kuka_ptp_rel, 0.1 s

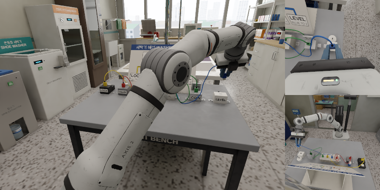R joints 46 38 48 23 65 -53, 643 -481 157, 59 -9 -80, 1 -99 12, 17. Torso joints 215. Camera -117 -192 373, 91 13 -40, 12 -99 -3

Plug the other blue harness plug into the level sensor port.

PTP_REL {A1 0.26, A2 -0.75, A3 4.25, A4 3.53, A5 -4.56, A6 -0.67}
GRIP(0.0)
